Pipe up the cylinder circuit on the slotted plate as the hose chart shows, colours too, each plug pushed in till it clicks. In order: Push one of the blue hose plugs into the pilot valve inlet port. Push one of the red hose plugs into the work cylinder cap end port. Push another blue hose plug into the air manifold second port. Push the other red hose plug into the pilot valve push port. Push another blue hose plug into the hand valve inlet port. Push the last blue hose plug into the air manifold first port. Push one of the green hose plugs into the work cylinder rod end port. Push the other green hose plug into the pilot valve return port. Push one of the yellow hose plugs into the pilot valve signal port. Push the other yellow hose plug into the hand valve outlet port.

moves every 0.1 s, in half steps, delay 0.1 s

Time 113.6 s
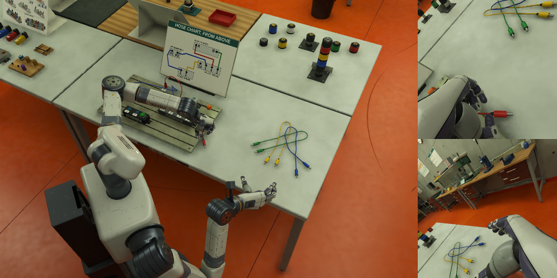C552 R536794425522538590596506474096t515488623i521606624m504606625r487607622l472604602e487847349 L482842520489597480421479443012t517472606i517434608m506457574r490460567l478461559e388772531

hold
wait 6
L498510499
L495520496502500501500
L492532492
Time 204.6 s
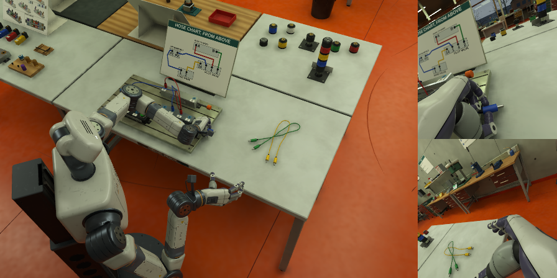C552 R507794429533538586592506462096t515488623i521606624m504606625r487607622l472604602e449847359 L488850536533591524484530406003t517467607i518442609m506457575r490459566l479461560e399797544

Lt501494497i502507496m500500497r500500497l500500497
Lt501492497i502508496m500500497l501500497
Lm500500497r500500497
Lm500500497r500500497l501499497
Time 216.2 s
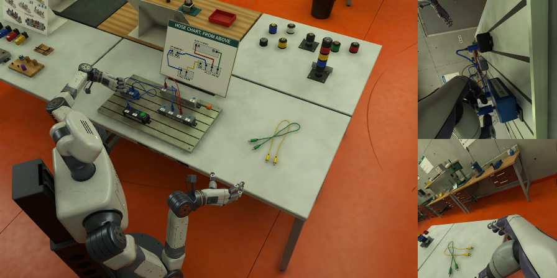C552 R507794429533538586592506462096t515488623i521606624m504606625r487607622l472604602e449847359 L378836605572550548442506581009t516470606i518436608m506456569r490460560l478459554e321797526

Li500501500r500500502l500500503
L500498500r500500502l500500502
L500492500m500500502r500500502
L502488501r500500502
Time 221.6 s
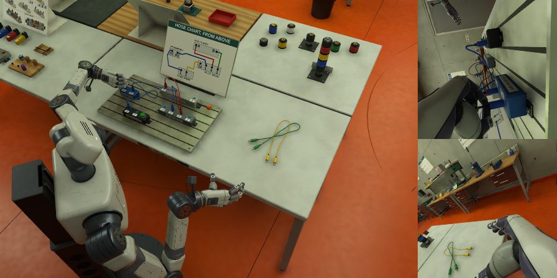C552 R507794428533538586592506462096t515488623i521606624m504606625r487607622l472604602e449847359 L379832607575549545443513581000t517457606i519449607m507455562r490457556l478458551e325796530

L498500499
L500498500
hold
hold
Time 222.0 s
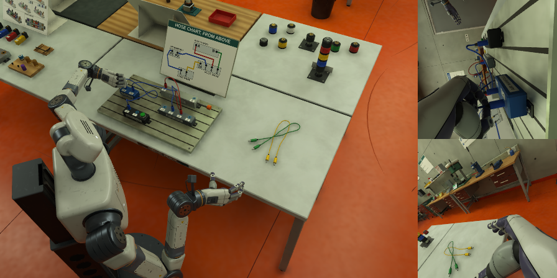C552 R507794429533538586592506462096t515488623i521606624m504606625r487607622l472604602e449847359 L379831607574550545443513581000t517457606i520450607m507455562r490457556l478458551e324796528

hold
hold
Lt505478482i505522481m500500501l500501501
Lt503490493i502509492m500501505r500502503l501502502
Lt501508499i499491499m500501506r500501505l500501505
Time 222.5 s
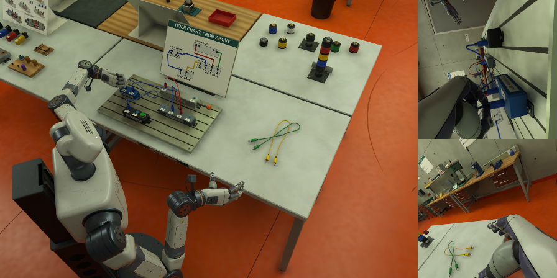C552 R507794429533538586592506462096t515488623i521606624m504606625r487607622l472604602e449847359 L379831607575549545443513581000t517458606i520450607m507456564r490458557l478459552e324796528

Lt501515502i498484501m500501506r500502506l500502505
Lt501516503i497482501
Lt500510502i498485501m500500504r500500502l500500502
Lt500503499i499495500m499500508r500500502l501500502
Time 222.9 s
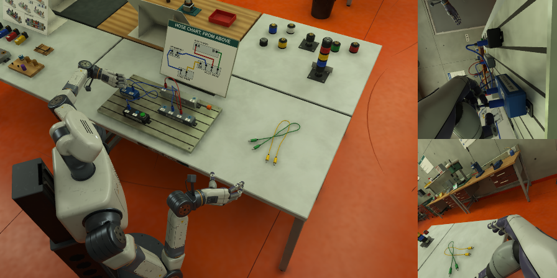C552 R507794429533538586592505462096t515488623i521606624m504606625r487607622l472604602e449847359 L379831607575549545443513581014t518473607i517432607m507457570r490459562l478461557e324796528

Li500501501r500500502
Lt500499499i500503500m499499506r500500502
Lr500500502l500500502
Li500502500m500499502
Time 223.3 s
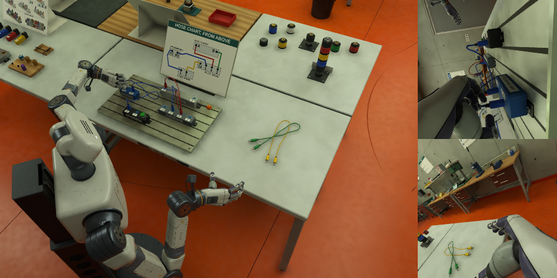C552 R507794429533538586592505462096t515488623i521606624m504606625r487607622l472604602e449847359 L379831607575549545443513581013t518472606i517432608m506457577r490459565l479461559e324796528

Lr500501501
L493490495
L480472485m500500501
L473446472m501500500
L476420464m500500497
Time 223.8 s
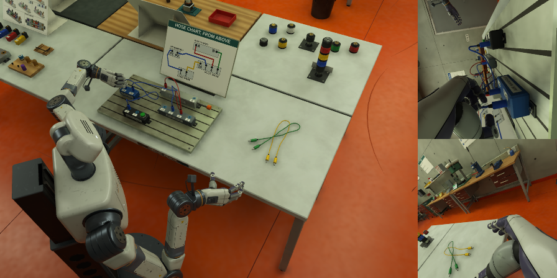C552 R507794429533538586592506462096t515488623i521606624m504606625r487607622l472604602e449847359 L377828605574549545443513581012t518472606i517433608m506457578r490460566l478461560e320794525

L488400461e455478462
L503390460e462478467
L514396465m500500499e473482476
L521410470e481480483
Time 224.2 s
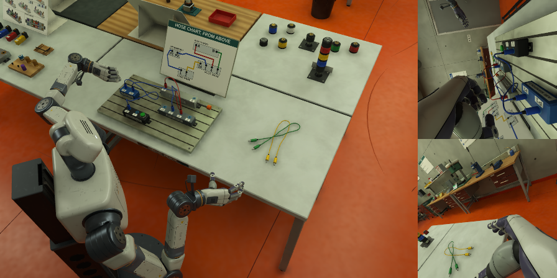C552 R507794429533538586592506462096t515488623i521606624m504606625r487607622l472604602e449847359 L375808597574550545442513581012t517472606i517434608m506457575r490460566l478461560e312790519

L521428476
L516446483
L511466489
hold
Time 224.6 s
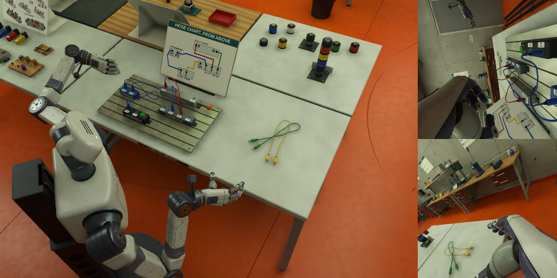C552 R507794429533538586592506462096t515488623i521606624m504606625r487607622l472604602e449847359 L378795593574550545442513581012t517472606i517434608m506456575r490460566l478461560e310786517

hold
hold
hold
hold
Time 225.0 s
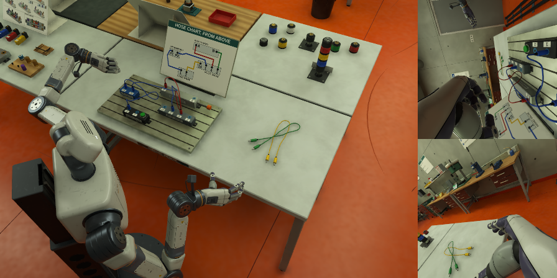C552 R507794429533538586592506462096t515488623i521606624m504606625r487607622l472604602e449847359 L379794593574549545443513581012t517472606i517434608m506457575r490460566l478461560e310786517

B501499500
B505494500
B511488501
B518481501
B523474501
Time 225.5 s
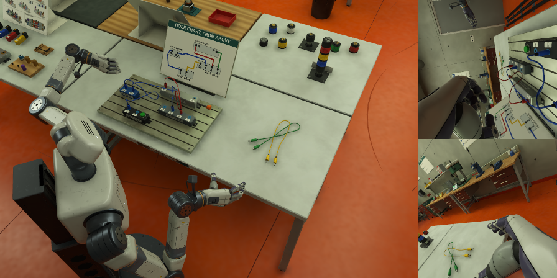C552 R510794427533538586592505462096t515488623i521606624m504606625r487607622l472604602e454847357 L382794591575549545443513581012t517472606i517434608m506457575r490460566l478461560e315786514

B528468501
B534463501
B538458501
B542454501
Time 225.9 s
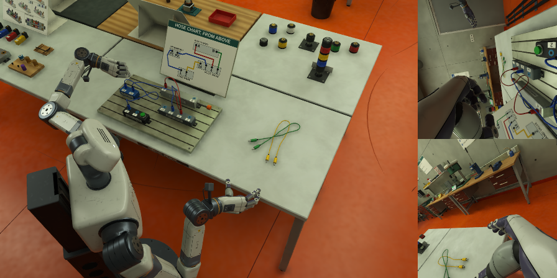C552 R526794418533538586593505463096t515488623i521606624m504606625r487607622l472604602e471847347 L397794582574549545442513581012t517472606i517434608m506457575r490460566l478461560e332786504

B545451501
B546448501
B548446502
B549446502
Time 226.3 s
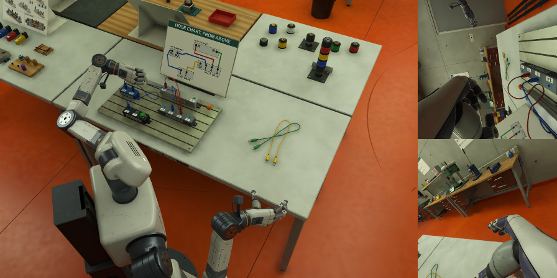C552 R551794405532538586593506463096t515488623i521606624m504606625r487607622l472604602e496847333 L422794568574549545442513581012t517472606i517434608m506457575r490460566l478461560e356786490

B549445502
B548446501
B547447501
B545449502
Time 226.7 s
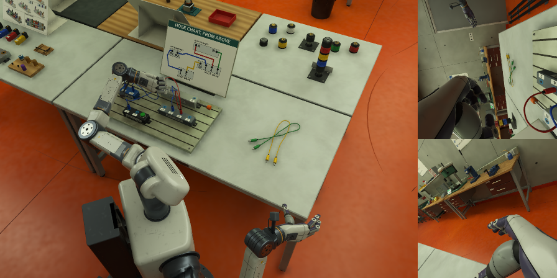C552 R577794390532538587593505463096t515488623i521606624m504606625r487607622l472604602e523847319 L447794553574549546442513580012t517472606i517434608m506457575r490460566l478461560e382786475

B541454502
B538458501
B533462501
B529466501
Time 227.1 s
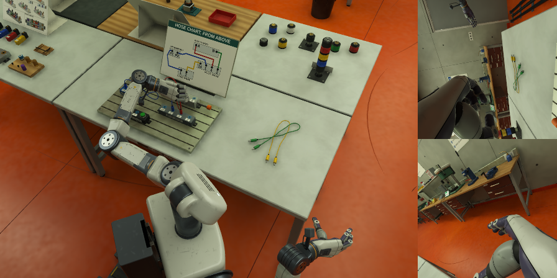C552 R599794379531538587593506464096t515488623i521606624m504606625r487607622l472604602e544847307 L469794541574549546441513580012t517472606i517434608m506457575r490460566l478461560e403786463

B524472501
B518479500
B512486500
B507493500
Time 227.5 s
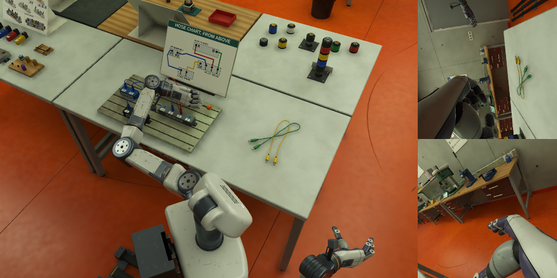C552 R612794371531538587593506464096t515488623i521606624m504606625r487607622l472604602e555847301 L481793533574549546441513580012t517472606i517434608m506457575r490460566l478461560e413786456

hold
hold
hold
hold
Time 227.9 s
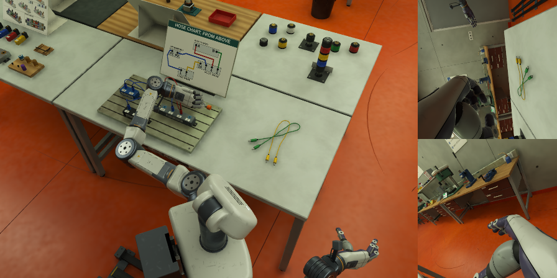C552 R612794371531538587593505464096t515488623i521606624m504606625r487607622l472604602e556847301 L482794533574549546441513580012t517472606i517434608m506457575r490460566l478461560e414786456

hold
hold
hold
L503500499
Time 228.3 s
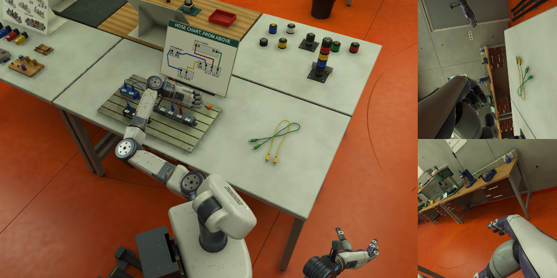C552 R612794371531538587593506464096t515488623i521606624m504606625r487607622l472604602e556847301 L482794533574549546441513580012t517472606i517434608m506457575r490460566l478461560e414786456

L520506493497500503500
L541512489492500508500
L556516484486498518500
L563516485479498524500
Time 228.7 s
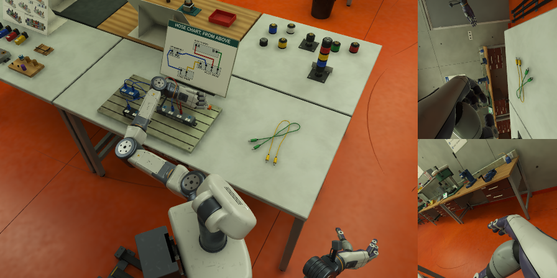C552 R612794371531538587593506464096t515488623i521606624m504606625r487607622l472604602e556847301 L488796531571556544440513579012t517472606i517434608m506457575r490460566l478461560e414784457

L565520484476496527500
L565522484475496529500e523466533
L566526482474496531500
L566526482473498530500
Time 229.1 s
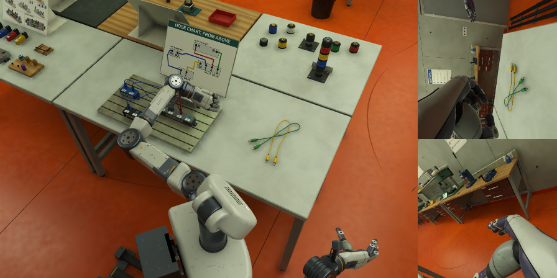C552 R612794371531538587593505464096t515488623i521606624m504606625r487607622l472604602e556847301 L501801527557575534435514575012t517472606i517434608m506457575r490460566l478461560e418777464

L563530483473498530500
L564530485473496530500
L563532485474496531500
L563534485474496531500
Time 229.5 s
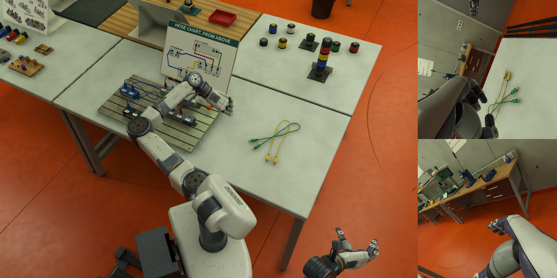C552 R612794371531538587593506464096t515488623i521606624m504606625r487607622l472604602e556847301 L513808523539590520431514571012t517472606i517434608m506457575r490460566l478461560e428771473

L563534485475498529500
L562536486475496529500
L562538486474496531500
L560538486474496531500
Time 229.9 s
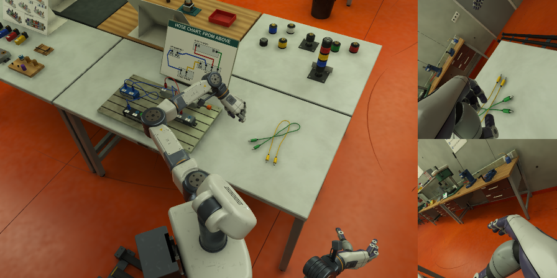C552 R612794371531538587593505464096t515488623i521606624m504606625r487607622l472604602e556847301 L524815520519598504427512567012t517472606i517434608m506457575r490460566l478461560e442769482

L562538486473498530500
L561538488473498528500
L561538488475496529500
L559540488474496531500
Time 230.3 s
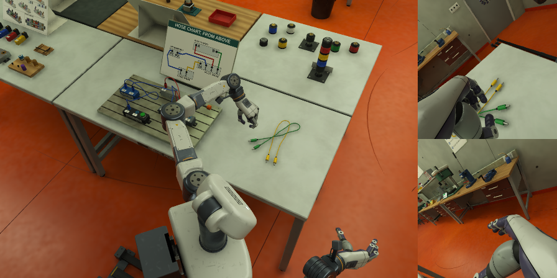C552 R613794371531538587593505464096t515488623i521606624m504606625r487607622l472604602e556847301 L536823517499599485423509563012t517472606i517434608m506457575r490460566l478461560e460771489

L557542487474496531500
L555544488474498531500
L550548488475498529500
L541550489479498526500
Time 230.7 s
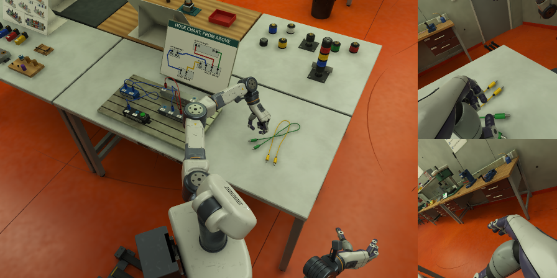C552 R613794371531538587593506464096t515488623i521606624m504606625r487607622l472604602e556847301 L546831514479592468421504561012t517472606i517434608m506457575r490460566l478461560e482776491

L531552489483498521500
L521554487487498516500
L511548489
L503538493
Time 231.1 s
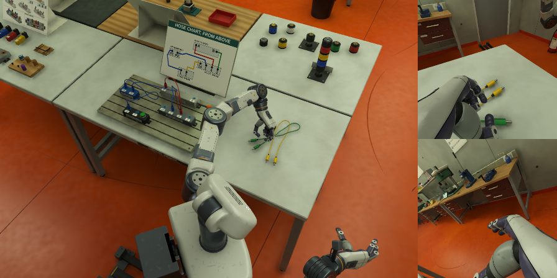C552 R613794371531538587593506464096t515488623i521606624m504606625r487607622l472604602e556847301 L550841511470586458420500559012t517472606i517434608m506457575r490460566l478461560e496783489

L500522496
hold
L500502500
hold
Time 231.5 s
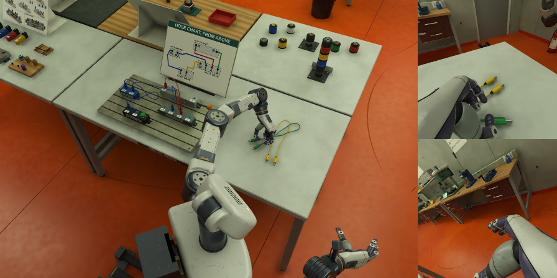C552 R613794371531538587593506464096t515488623i521606624m504606625r487607622l472604602e556847301 L550844510470586459420500559012t517472606i517434608m506457575r490460566l478461560e496784489

hold
L494510498
L490520494499500502500e493498501
L486528492
L487528495
